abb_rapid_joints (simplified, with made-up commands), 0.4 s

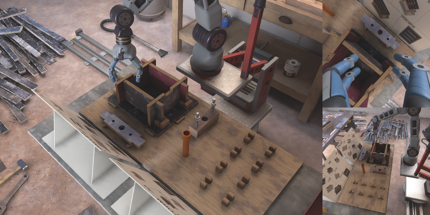R joints 12 9 112 16 51 26, 774 -48 1095, 20 18 -96, 68 -73 0, 82, tips 18 -49 146, 18 49 147, -18 49 147, -18 -49 146. Torso joints 399. Camera 1382 783 1984, -48 -49 -73, -70 71 -2
MoveAbsJ [12.0,8.6,111.8,16.1,51.5,26.0], v10, fine, tool0;
g_MoveTo 82.1;
Set_thumb [18.5,-49.2,146.1];
Set_index [18.4,48.9,146.6];
Set_middle [-18.4,48.6,146.7];
Set_ring [-18.4,-48.7,146.3];
Set_torso [399.2];

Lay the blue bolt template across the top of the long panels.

MoveAbsJ [5.8,21.5,99.1,12.3,57.4,8.5], v200, fine, tool0;
g_MoveTo 82.5;
Set_thumb [18.5,-49.4,146.1];
Set_index [18.4,49.3,146.6];
Set_middle [-18.4,49.4,146.6];
Set_ring [-18.4,-49.0,146.3];
